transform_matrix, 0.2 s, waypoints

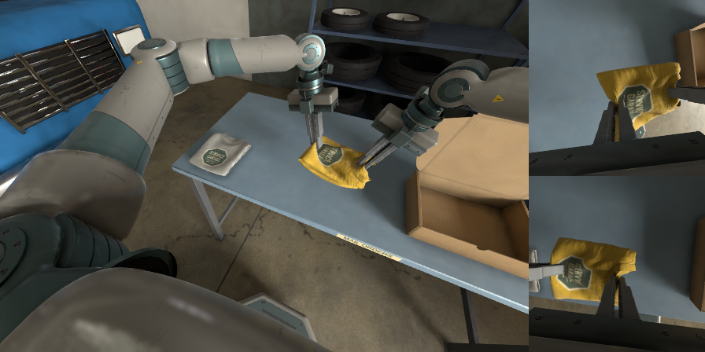R 605 -66 150, 4 27 -96, -16 -95 -28, 8. L 630 84 151, -5 -30 -95, -16 -94 31, 7. Base. Head 25 50. Camera 126 33 563, 58 27 -77, 42 -91 0
right matrix: 0.985 -0.164 0.043 0.605 -0.170 -0.947 0.272 -0.066 -0.004 -0.275 -0.961 0.150; gripper: 0.008
left matrix: 0.986 -0.159 -0.052 0.630 -0.167 -0.938 -0.303 0.084 0.000 0.308 -0.951 0.151; gripper: 0.007
base: 0.000 0.000 0.000
head: 0.438 0.874

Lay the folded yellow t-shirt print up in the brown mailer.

right matrix: 0.999 -0.039 0.006 0.616 -0.040 -0.961 0.275 -0.074 -0.005 -0.275 -0.961 0.155
left matrix: 0.999 -0.035 -0.012 0.622 -0.037 -0.951 -0.308 0.079 -0.001 0.308 -0.951 0.156
